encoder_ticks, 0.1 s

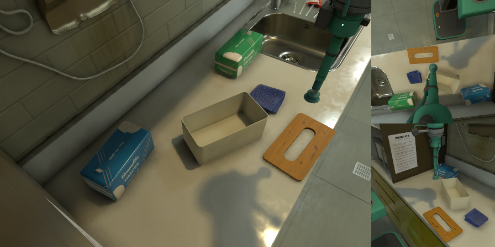R joints 44 13 -8 98 -28 93 -71, 409 -331 1116, 0 0 -100, 0 100 0, 40. Torso joints 525. Camera 363 139 1541, 42 -47 -78, -79 -61 -6
2543,2192,1956,3158,1732,3107,1237,40,525

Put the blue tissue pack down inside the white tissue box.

2543,2192,1956,3157,1731,3108,1237,40,525
